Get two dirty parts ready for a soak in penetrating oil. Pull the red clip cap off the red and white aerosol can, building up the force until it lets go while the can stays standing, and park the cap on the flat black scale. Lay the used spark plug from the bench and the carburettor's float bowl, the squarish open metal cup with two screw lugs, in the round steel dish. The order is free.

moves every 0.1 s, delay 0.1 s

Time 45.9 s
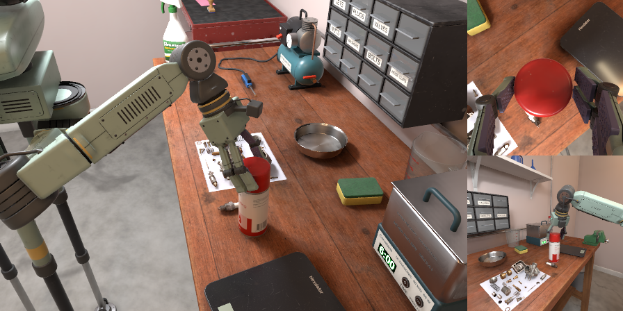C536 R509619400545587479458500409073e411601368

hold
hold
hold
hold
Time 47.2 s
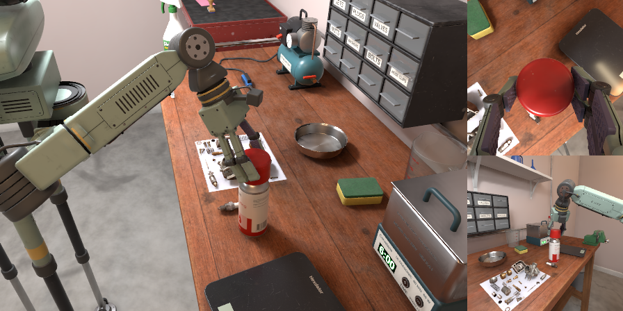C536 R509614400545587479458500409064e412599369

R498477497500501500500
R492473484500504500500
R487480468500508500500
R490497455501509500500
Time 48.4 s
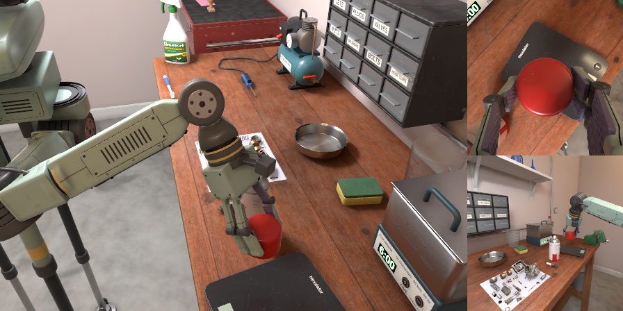C536 R512626359539587470438500422064e406610366

R511541481499502500500
R506536491
R503530497
R500521500
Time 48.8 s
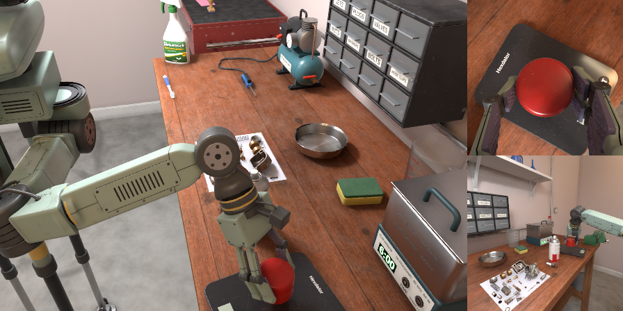C536 R516642352538587468436500424064e407617364

R500514501
R500507500
hold
hold
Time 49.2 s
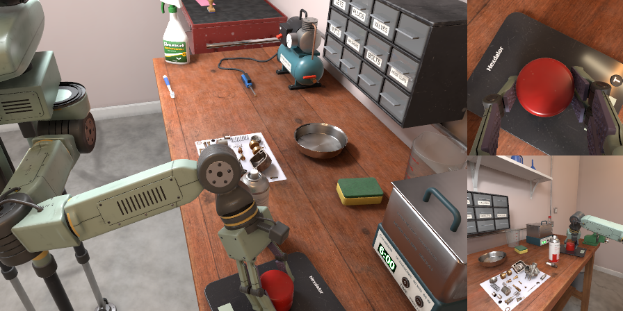C536 R516647352538587468436500423064e406619364

hold
R500500501500501500518
hold
hold
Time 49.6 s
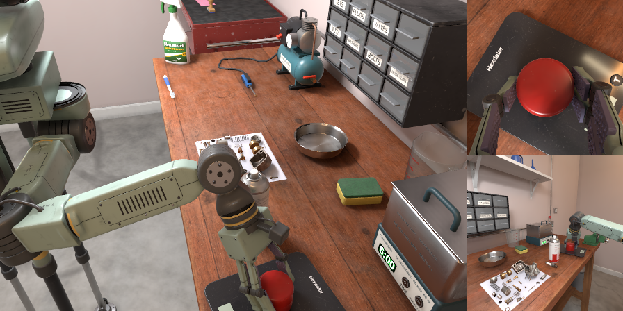C536 R516647352538587468435500424070e406619364

hold
hold
hold
hold
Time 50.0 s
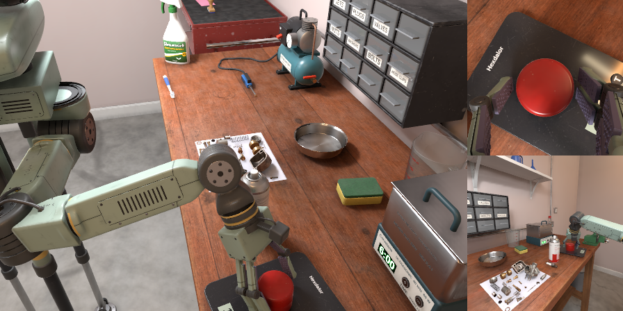C536 R516647352538587468435500424082e406619364

hold
R495490503
R490479508500499500500
R483467513500498500500
R478462518500496501492
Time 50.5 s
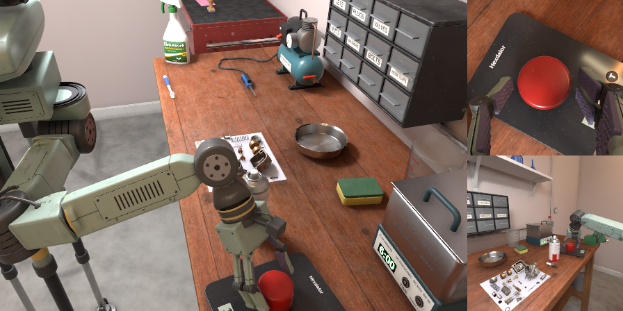C536 R513642354538587468436500424082e404615364

R470462523499491502500
R465468528499485504486
R465476531500482504500
R469482533500481504493
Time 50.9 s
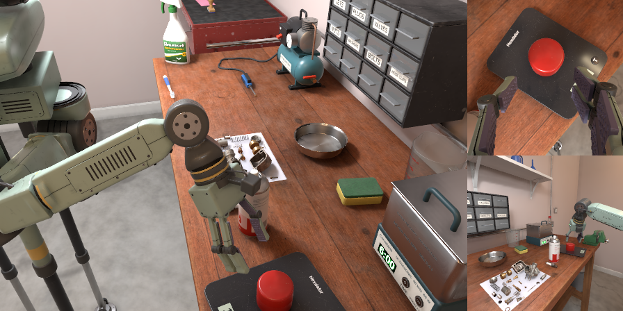C536 R501628364540588472448497415067e394610365

R473488536499480504500
R477493538499480504490e490506499
R481497539499480503500
R485501539499480502490
